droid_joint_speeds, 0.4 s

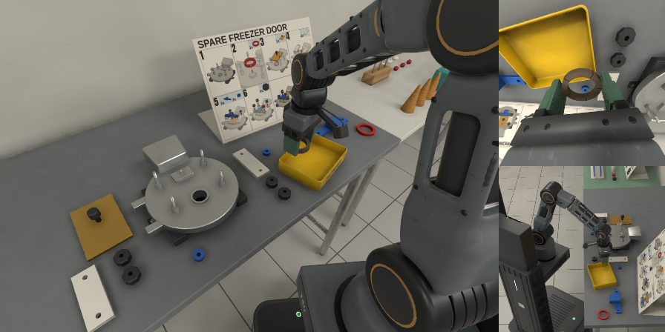R joints 79 12 117 0 51 -33, 135 -380 107, 0 0 -100, 72 70 0, 59. Torso joints 456. Base. Camera 311 108 529, -8 -70 -71, -100 9 2

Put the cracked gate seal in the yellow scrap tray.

[0.34, 0.26, -0.08, 0.01, -0.16, -0.44, 0.48, 0.000, 0.000, 0.000, 0.000]
